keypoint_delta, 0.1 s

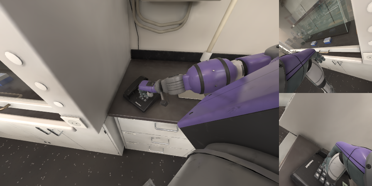R 19 396 379, -15 94 30, -85 -27 44, 0, tips 21 44 81, 17 48 125, 6 44 75, -10 40 66. L -432 158 16, 0 100 0, 61 0 -79, 96, tips 15 12 123, 21 -106 124, 4 -106 125, -13 -107 122. Camera 470, 0 70 71, 100 0 0

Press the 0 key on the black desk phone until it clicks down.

R501506501500500500500500500t500500500i500500500m500500500r500500501 L500500500
